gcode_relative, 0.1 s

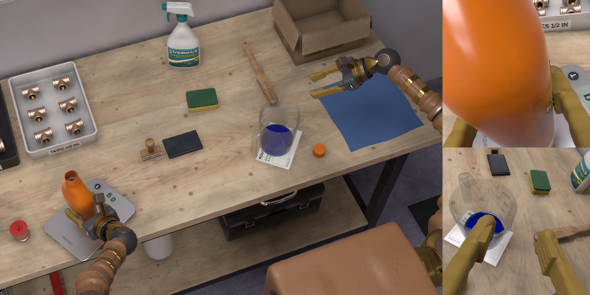R 654 -230 227, 34 76 -56, 91 -41 0, 45. L 575 488 116, 86 34 -39, 37 -93 -1, 60. Camera -336 455 1697, 51 -20 -84, -36 -93 1

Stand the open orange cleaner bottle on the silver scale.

T2 G91 G1 X0.0 Y0.0 Z0.0 A0.0 B0.0 C0.0 S50.4
